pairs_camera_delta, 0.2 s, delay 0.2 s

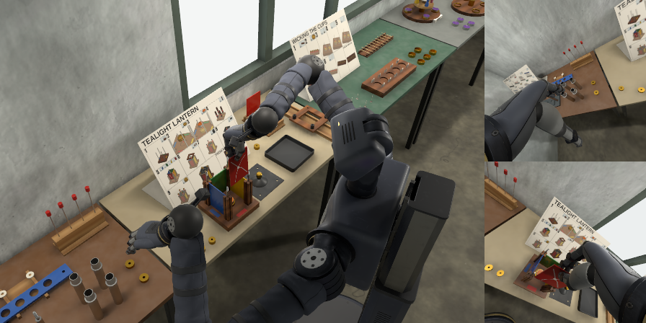R -23 -16 1419, 0 71 70, -72 -48 50, 0, tips 15 39 124, 24 51 125, 7 52 125, -10 43 56, -22 42 51. L -203 221 1115, 0 71 70, 90 31 -32, 96, tips 15 12 123, 21 -106 124, 4 -106 125, -13 -107 122, -28 -104 102. Base. Camera 1287, 0 -71 -70

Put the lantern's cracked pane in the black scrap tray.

R: position x=+21 y=-31 z=+16 rotation rx=-1.3 ry=+1.3 rz=-1.3 thumb thumb_x=+2 thumb_y=+19 thumb_z=-8 index index_x=-3 index_y=-10 index_z=-4 middle middle_x=-2 middle_y=-10 middle_z=-6 ring ring_x=+0 ring_y=+0 ring_z=+0 little little_x=+0 little_y=+0 little_z=+0 | L: position x=+0 y=+0 z=+0 | base forward=+0 left=+0 turn_left=+0.0
